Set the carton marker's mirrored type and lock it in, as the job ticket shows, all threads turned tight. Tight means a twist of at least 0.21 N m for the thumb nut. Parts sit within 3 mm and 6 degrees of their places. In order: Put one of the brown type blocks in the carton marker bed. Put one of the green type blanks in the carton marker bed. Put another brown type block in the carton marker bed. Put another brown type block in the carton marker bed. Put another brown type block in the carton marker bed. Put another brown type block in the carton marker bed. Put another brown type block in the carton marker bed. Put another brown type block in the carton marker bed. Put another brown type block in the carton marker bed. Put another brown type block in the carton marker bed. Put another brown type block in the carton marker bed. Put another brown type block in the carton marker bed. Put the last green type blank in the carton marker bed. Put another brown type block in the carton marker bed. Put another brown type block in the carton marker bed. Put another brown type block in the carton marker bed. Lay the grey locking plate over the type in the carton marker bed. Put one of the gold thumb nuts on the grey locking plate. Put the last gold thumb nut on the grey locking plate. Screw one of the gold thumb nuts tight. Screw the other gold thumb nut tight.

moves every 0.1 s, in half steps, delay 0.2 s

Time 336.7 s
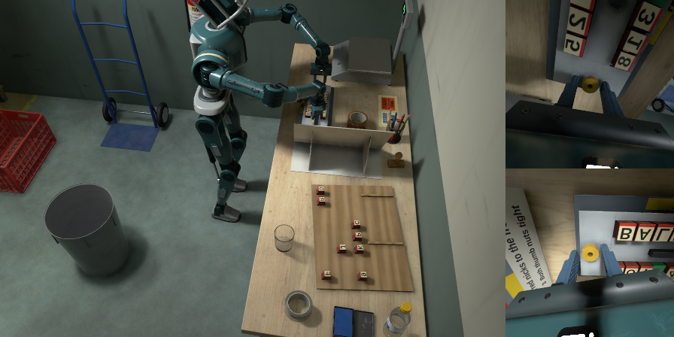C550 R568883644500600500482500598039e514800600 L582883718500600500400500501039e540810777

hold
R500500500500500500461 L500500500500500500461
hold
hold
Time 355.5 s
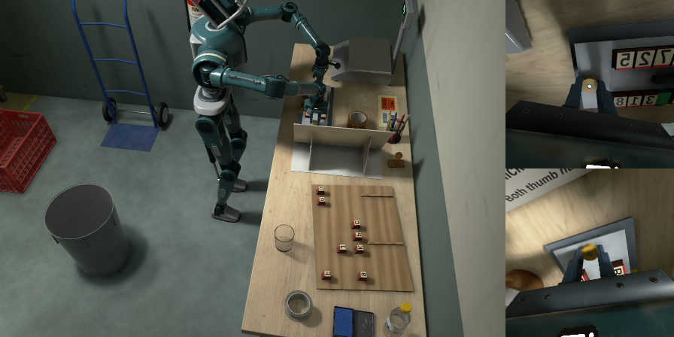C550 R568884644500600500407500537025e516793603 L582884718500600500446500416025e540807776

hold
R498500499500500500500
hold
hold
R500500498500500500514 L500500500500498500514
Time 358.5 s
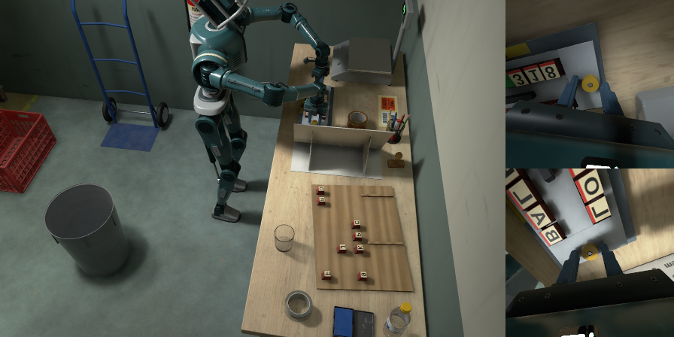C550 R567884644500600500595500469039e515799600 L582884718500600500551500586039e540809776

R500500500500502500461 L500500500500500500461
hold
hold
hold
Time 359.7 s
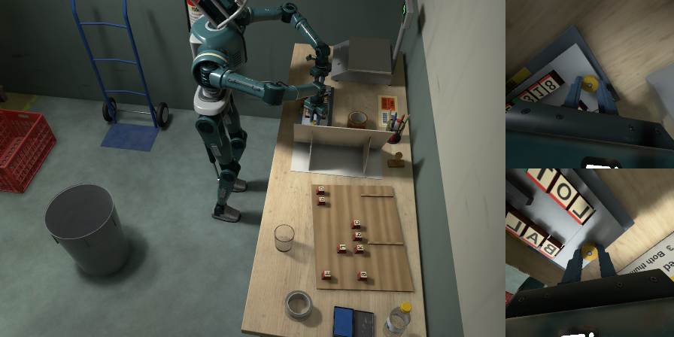C550 R568884644500600500572500431027e515798601 L582884718500600500583500556027e540808776

R500500498502604500500 L500500500500604500500
R500500498502604500500 L500500500500604498500
R501500498502606501500 L502500500500604498500e502492500
R501500498502606501500e501490504 L502500500500604498500
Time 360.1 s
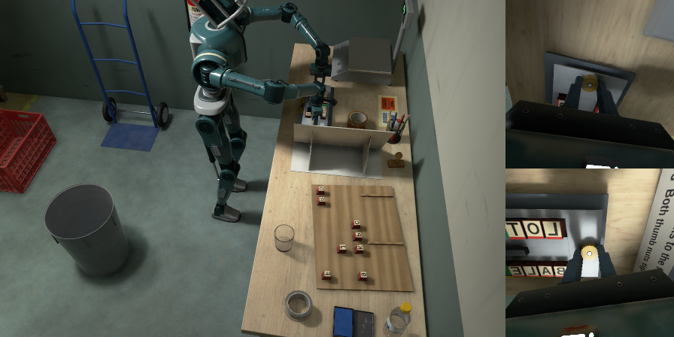C550 R567884644500600500506500400027e515797601 L581884718500600500599500485027e540808776

R501500498502606500500 L502500500500604498500
R501500496500604500500 L502500500500604498500
R499500496500606500500 L502500500500606498500
R500500498500606500500 L501500498500604500500
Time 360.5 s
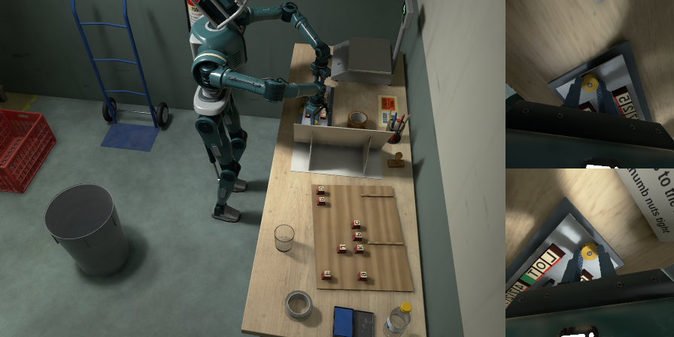C550 R568884644500600500429500429027e516795602 L581884718500600500555500417027e540807776

R498500499502598500500 L501500498498598500500
R498500499502564500500 L501500498498564500500e500496500
R498500499500528502500 L500500498
R498500500
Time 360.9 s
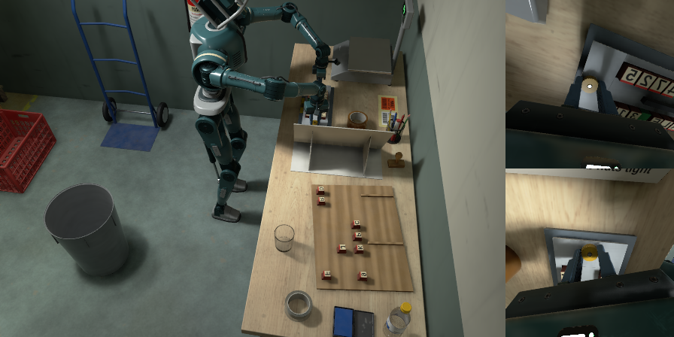C550 R568884644501600500400501495027e516794603 L582884718500600500485500401027e540808776

hold
R498500500500508500500 L498500499500510500500
R498500500500548500500 L498500499500550498500
R498500500500584500500 L500500498500584498500
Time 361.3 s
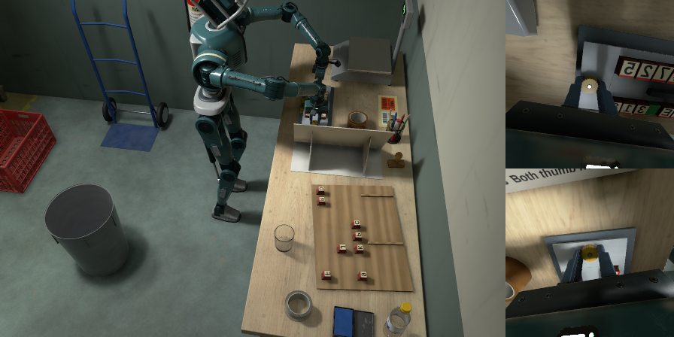C550 R568884644500600500400500506027e516794603 L582884718500600500475500403027e540807776

R500500500500568500500e501490506 L500500498500566500500
L500500498500528500500
hold
hold
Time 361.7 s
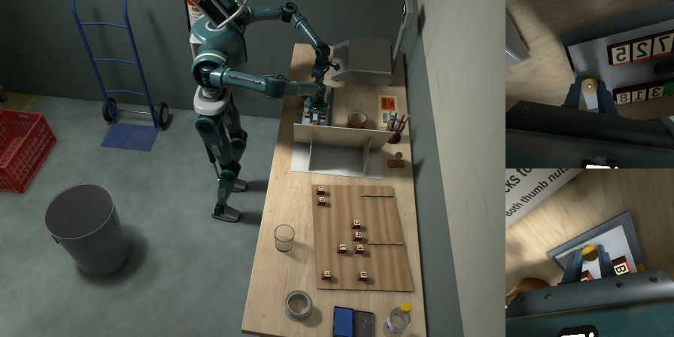C550 R568884644500600500409500542027e516793604 L582884718500600500441500419026e540808776

R500500500502500500515 L500500498498498500515
hold
hold
L500500502
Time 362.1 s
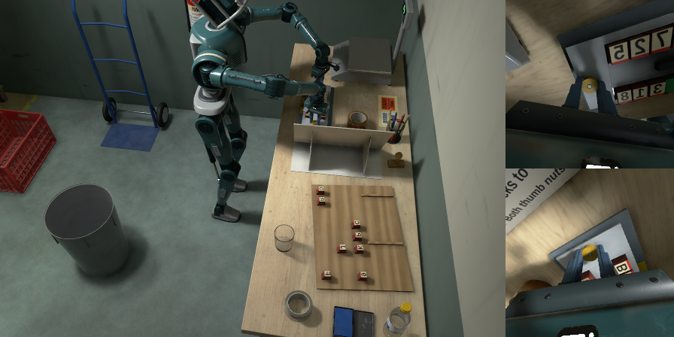C550 R568884644500600500412500547029e516793604 L582884717500600500436500423029e540808776

R500498500 L500498502
R500486498 L500486502
R498468499 L500468500
R496444501 L498444500e500466508
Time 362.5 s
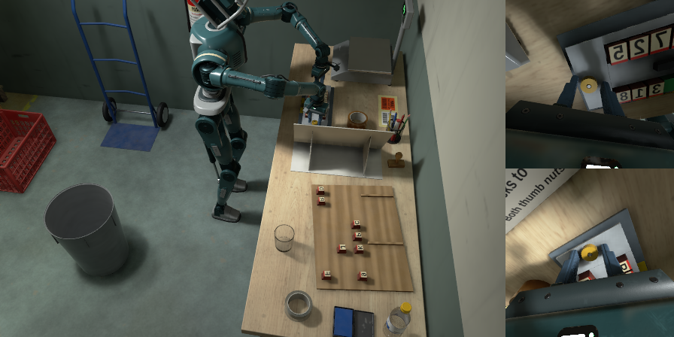C550 R568884644500600500412500547041e516793603 L582884717500600499437499422040e540808777

R492424502498500500520 L492424502502500500520
R480414503 L479414505
R467410506 L465410507500500502500
R454416507 L455416509
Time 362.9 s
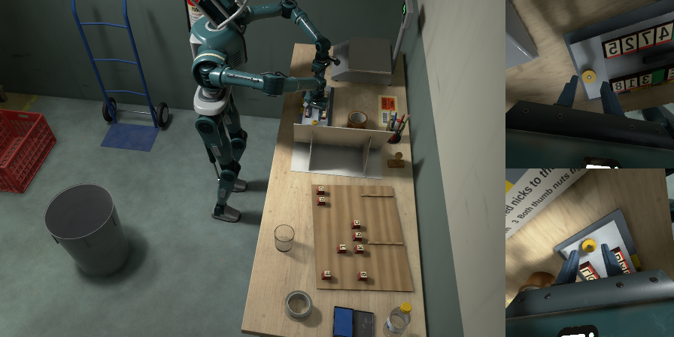C550 R567874644500600500412500547041e514786601 L581874718501600500437500422043e540802778

R452428508 L453428510
R462448505 L463448507e487468522
R476466504e484474492 L476466504e493478512
R488484501e491482498 L490484500
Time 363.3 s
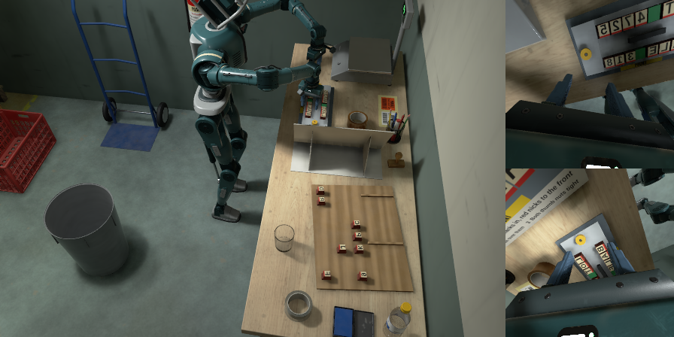C550 R559856645501600500412501547061e508776597 L573856719500600500437500422060e537795785

R496494501 L496494501
hold
L500500500
hold
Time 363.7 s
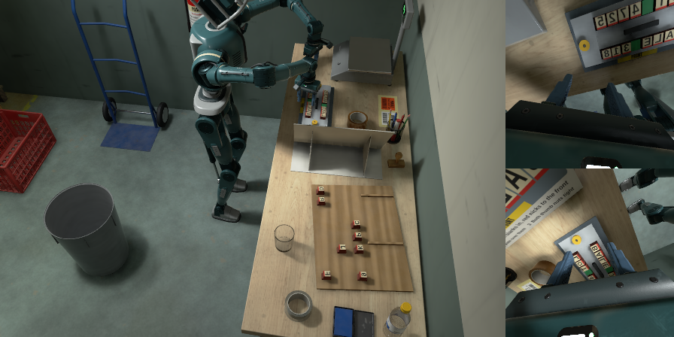C550 R555852646500600500412500547061e505772596 L569852720500600500437500422060e536792787

hold
hold
L500502498
hold
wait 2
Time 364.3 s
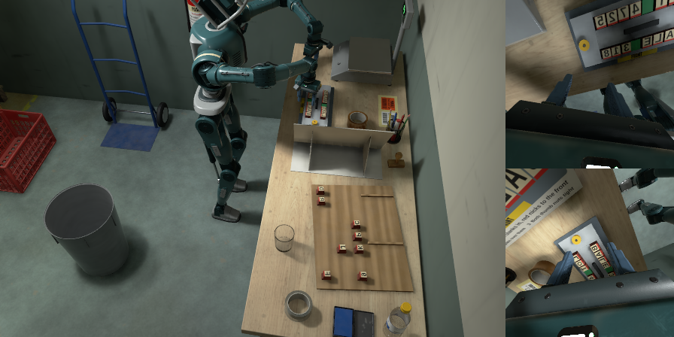C550 R555852646500600500412500547061e506772596 L569852720500600500437500422060e536792787

hold
hold
hold
hold
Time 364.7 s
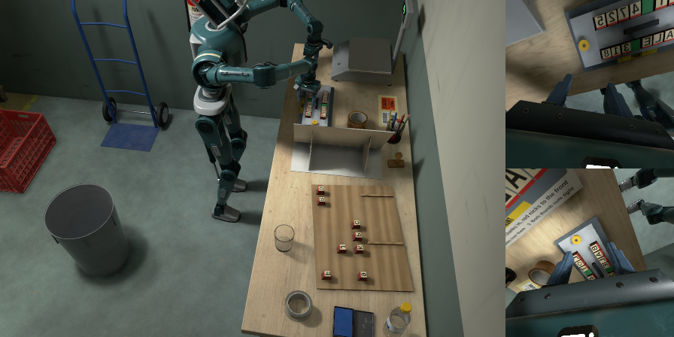C550 R555852646500600500412500547061e506772596 L569852720500600500437500422060e536792787

hold
hold
hold
hold
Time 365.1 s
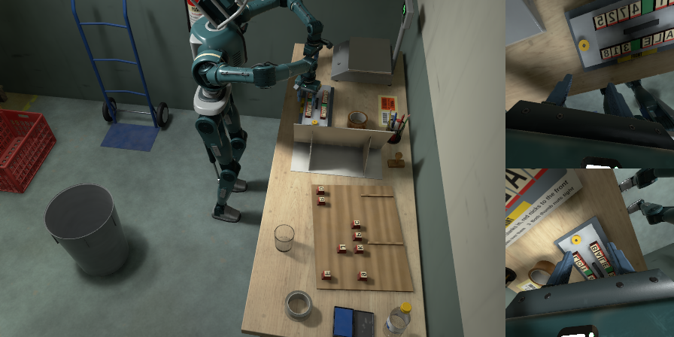C550 R555852646500600500412500547061e506772596 L569852720500600500437500422060e536792787

done
